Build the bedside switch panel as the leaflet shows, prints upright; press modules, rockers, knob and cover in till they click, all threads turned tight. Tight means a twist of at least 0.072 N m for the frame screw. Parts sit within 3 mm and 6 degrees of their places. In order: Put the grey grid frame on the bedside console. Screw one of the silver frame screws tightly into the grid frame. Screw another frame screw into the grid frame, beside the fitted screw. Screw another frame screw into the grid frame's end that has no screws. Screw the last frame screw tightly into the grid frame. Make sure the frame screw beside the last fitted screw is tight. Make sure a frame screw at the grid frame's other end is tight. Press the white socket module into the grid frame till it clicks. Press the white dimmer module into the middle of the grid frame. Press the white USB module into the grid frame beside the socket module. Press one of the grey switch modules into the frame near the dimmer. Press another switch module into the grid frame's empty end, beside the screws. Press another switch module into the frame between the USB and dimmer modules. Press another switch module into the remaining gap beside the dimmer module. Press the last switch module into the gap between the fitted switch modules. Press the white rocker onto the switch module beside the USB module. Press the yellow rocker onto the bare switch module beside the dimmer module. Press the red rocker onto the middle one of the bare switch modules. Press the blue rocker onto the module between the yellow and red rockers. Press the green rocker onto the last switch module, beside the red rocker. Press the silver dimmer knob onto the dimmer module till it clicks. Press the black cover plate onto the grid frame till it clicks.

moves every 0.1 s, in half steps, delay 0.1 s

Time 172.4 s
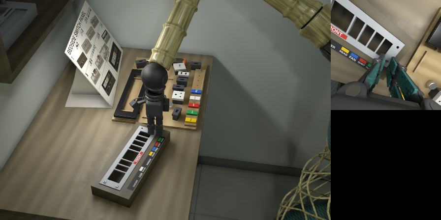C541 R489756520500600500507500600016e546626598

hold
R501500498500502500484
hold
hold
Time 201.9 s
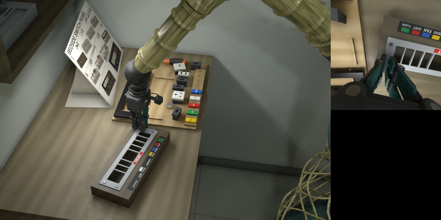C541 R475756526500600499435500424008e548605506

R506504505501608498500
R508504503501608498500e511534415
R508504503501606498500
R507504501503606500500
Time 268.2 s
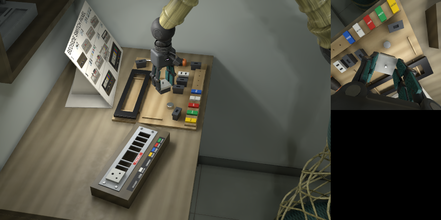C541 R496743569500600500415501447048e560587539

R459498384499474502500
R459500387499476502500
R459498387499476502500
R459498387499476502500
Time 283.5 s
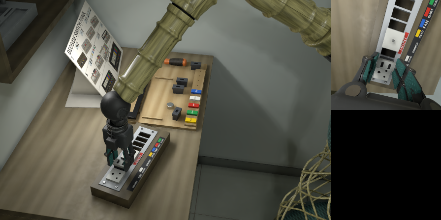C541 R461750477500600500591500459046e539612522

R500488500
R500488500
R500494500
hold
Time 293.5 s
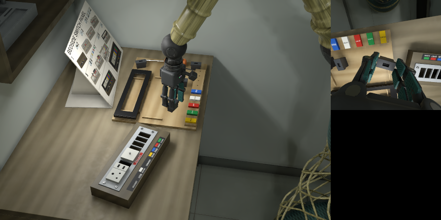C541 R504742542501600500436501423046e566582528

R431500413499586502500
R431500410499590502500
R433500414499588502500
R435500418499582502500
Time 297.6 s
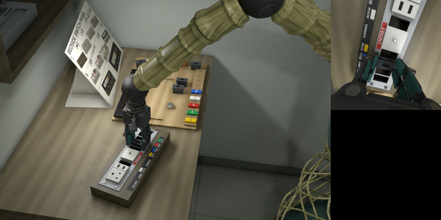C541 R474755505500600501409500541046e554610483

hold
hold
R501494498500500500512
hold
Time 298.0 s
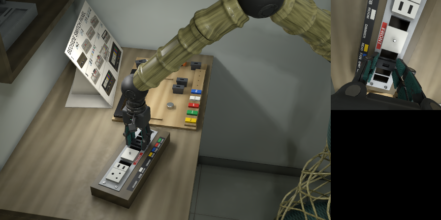C541 R474755505501600501409500541046e554610483

hold
hold
R500492500
R500472500
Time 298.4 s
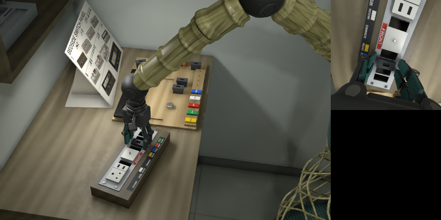C541 R474754505501600501409500541058e555609483

R505464509
R511474524
R521490547500496500500
R531498570500494500500
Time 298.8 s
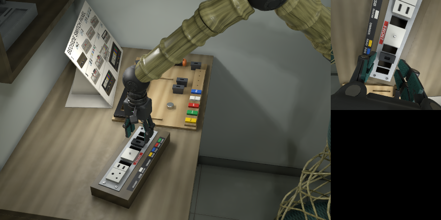C541 R476748508500600501409500541058e557606485

R541500591500492500500
R546498603500492500500
R552498612500490500500
R552500615500490500500
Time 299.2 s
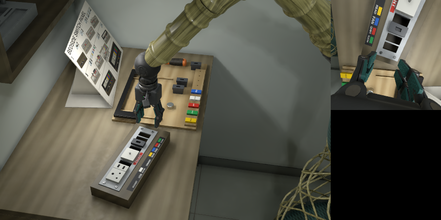C541 R486748532500600500406500534058e557596503

R552500615500490500500
R552500615501490498500
R552500612501492498500
R553500613501492498500
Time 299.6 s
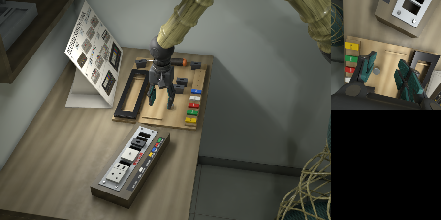C541 R496748554500600500404500528058e557592519

R551498614500490500500
R548498607502490501500
R544500593503492500500
R535500576501494498500
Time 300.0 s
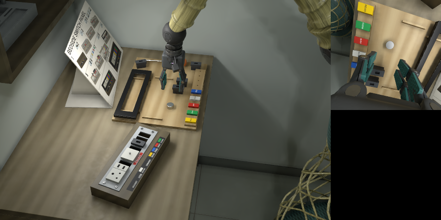C541 R509748581500600500402500520058e560587545

R523504551
R514516531501498498500
R506520515
R502514504
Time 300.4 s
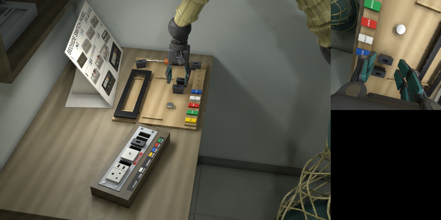C541 R513751589501600500402501518058e559588553

R500506500502500501500
hold
hold
R502510497
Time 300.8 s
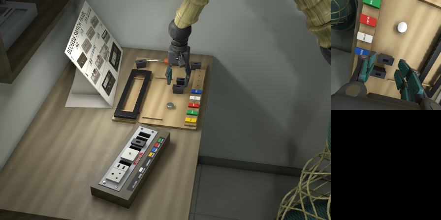C541 R513752589500600500402500518058e559589553

R502518497
R502520497
R501518498502498501500
R501514498
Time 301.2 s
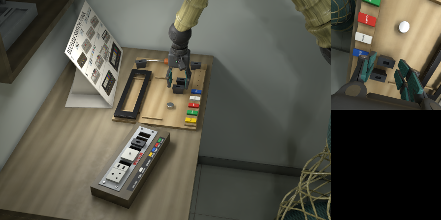C541 R513757588500600501402500518058e557591555

R501510498500500500500
R500508500
R500504500
hold
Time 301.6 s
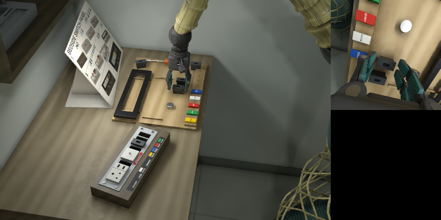C541 R513758588500600501402500518058e555592555

hold
R501500498500500500460
R500500500500500500460
R500500500500500500460
R500498500500500500490
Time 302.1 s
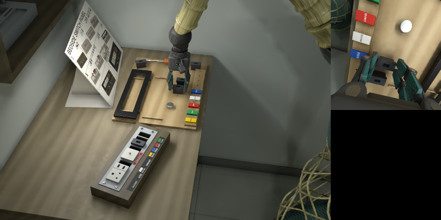C541 R513759588500600500402500518046e555593555

R501498498500500500490
R501490498500500500490
R501480498
R503464500
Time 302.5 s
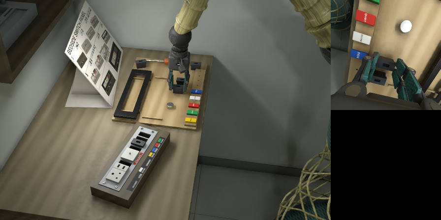C541 R513758588500600500402500518046e556592555

R500452497
R494442485500502500500
R486442469
R477458449500504500500
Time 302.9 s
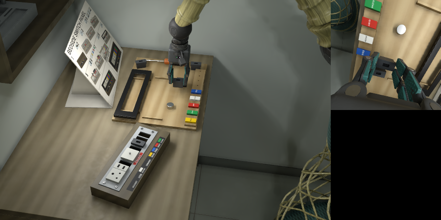C541 R512748587500600500402500518046e561586550

R470482431500508500500
R462496416500508500500
R455498406500510500500
R454498400500510500500
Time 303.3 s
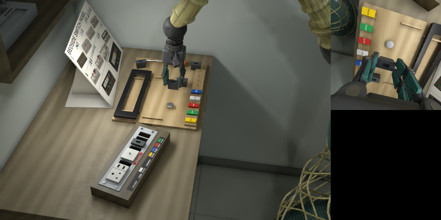C541 R506743573500600501403500523046e562585535

R457498400500510500500
R457500400499510502500
R456500401497510500500
R454498400497508500500
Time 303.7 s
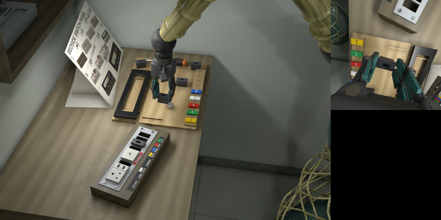C541 R496743551500600501405500531046e560589515

R454498403500508500500
R457500405500510500500
R460500412499510502500
R467500428499508502500
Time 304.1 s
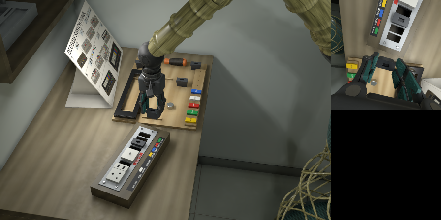C541 R484743527501600501408500538046e560597494

R476498446
R486498466499502502500
R492500484
R495510493
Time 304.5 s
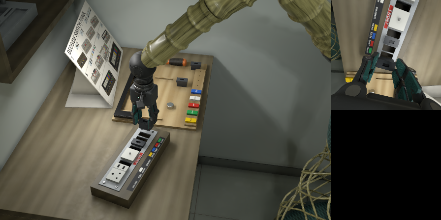C541 R480743517500600501409500541046e560600489

R500520497
R500518500
R500512500
hold
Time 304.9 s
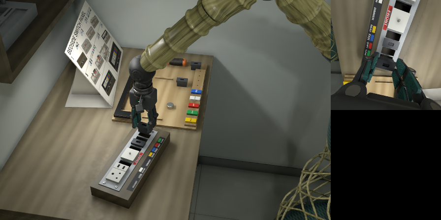C541 R479746517500600501409500541046e558602489

hold
hold
R501510498501502498500
R501518498
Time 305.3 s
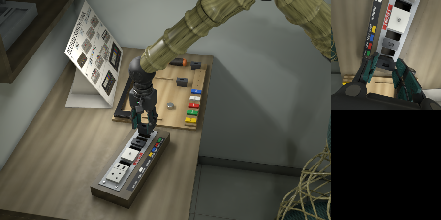C541 R479747516500600501409499541046e558602489

R500516497
R498508499
R502504501
R502506501
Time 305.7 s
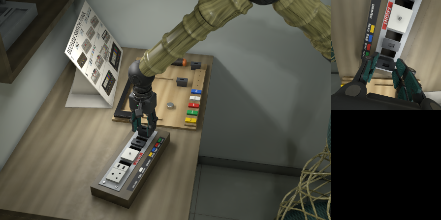C541 R479750516501600501409500542046e557604488

R501508498
R501508498
hold
hold
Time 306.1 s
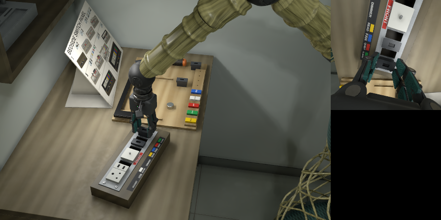C541 R479751516500600501409500542046e556605489

R500506500
R500512500
R501516498
R501520498
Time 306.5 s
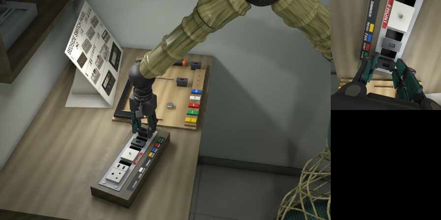C541 R479752516500600501409500542046e555605489

R500520500
R500522500
R500524500
R500522500
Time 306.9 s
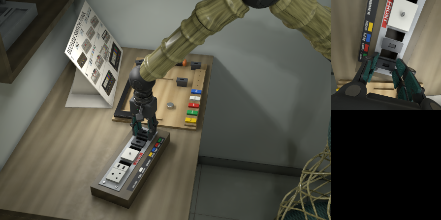C541 R479755516500600501409500542046e554607489

R500526500
R500528500
R500520500
R500512500
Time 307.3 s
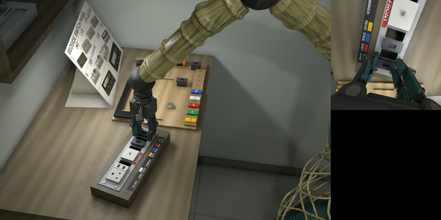C541 R479755516500600502409500542046e554607488

R500504500
R500500500
R500498500
hold
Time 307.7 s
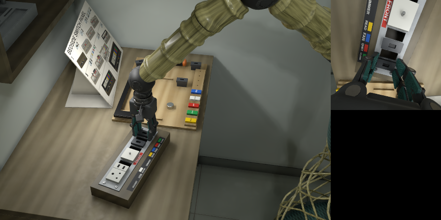C541 R479755516501600501409500542046e554607489

hold
R500508500
R500518500
R500528500
R500534500
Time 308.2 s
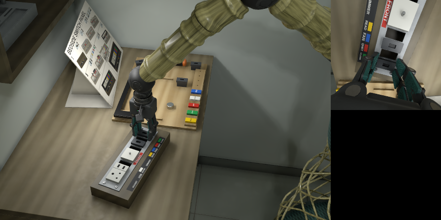C541 R479755516501600502409500542046e554607489

R500536500
hold
hold
R500520500
R500508500
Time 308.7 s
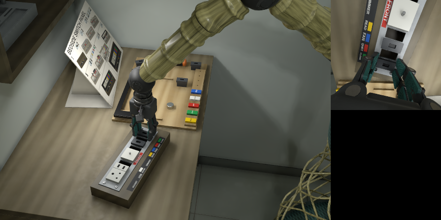C541 R479755516501600502409500542046e554607488

R500500500
R500496500
hold
hold
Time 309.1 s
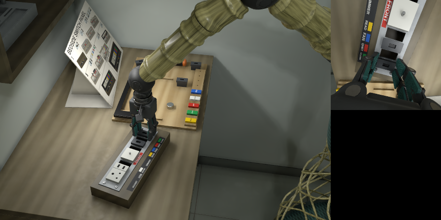C541 R479755516501600501409500542046e554607489

R501496498499500502512
hold
hold
R500500500
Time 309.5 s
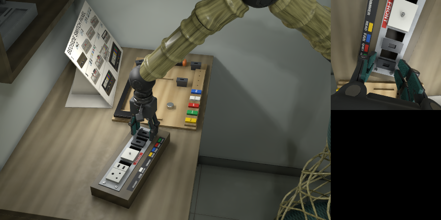C541 R479755516500600501409500542058e554606489

R500490500
R500470500
R505464509
R513478523501498498500
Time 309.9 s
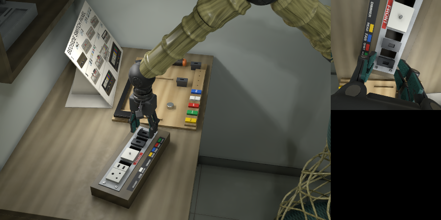C541 R480750517500600501409499542058e557603489

R520490546501496498500
R530498569500494500500
R541500591499492502500
R548498607500492500500
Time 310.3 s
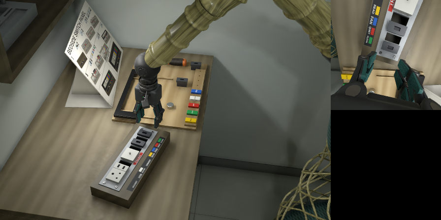C541 R486749531500600501407499538058e557598500

R551500614500492500500
R550500611500490500500
R552500615501490498500
R552500615501490498500
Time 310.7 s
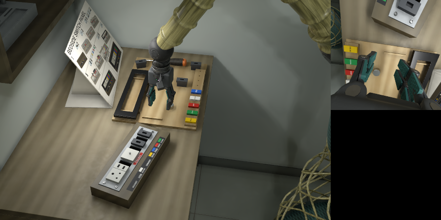C541 R496748553500600500405499532059e556593516

R551500614500490500500
R552500615500492500500
R551498614501492498500
R548500607501492498500
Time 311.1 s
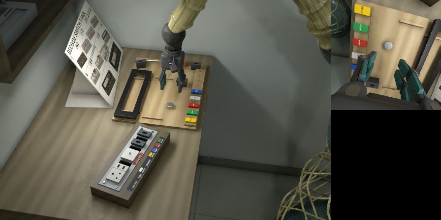C541 R509749581500600500403500524058e559588544

R541498593502492501500
R533500577503494500500
R524504554501496498500
R513516528
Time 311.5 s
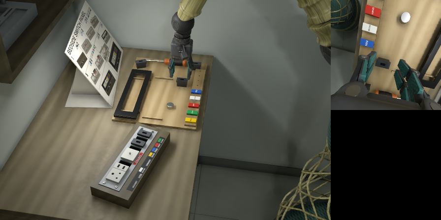C541 R516749597500600500402500520058e562587557

R506520515
R502514507
R500506500
hold
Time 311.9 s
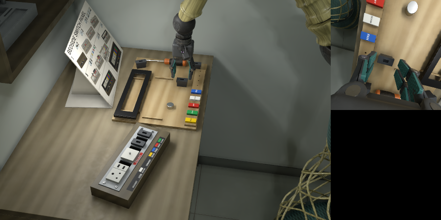C541 R517752601500600500402500519059e561589562

R501500498
hold
hold
R501506498500498500500
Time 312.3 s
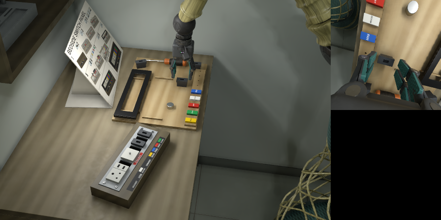C541 R517753601500600500402500520058e560589562

R502514497
R501520498
R501520498
R501514498
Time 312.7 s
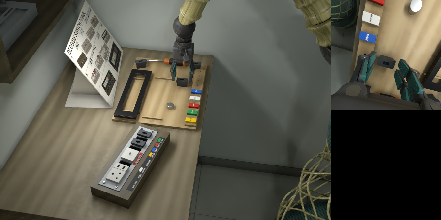C541 R518756600500600500402500519058e559591563

R501508498
R500506497
hold
R500502500
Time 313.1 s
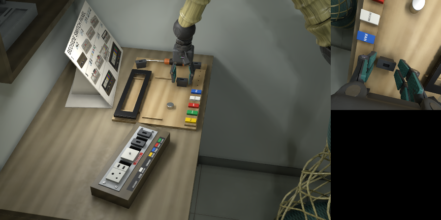C541 R518758600500600500402500519058e558592564

hold
hold
hold
R501498498501500498460
R501498498501500498460
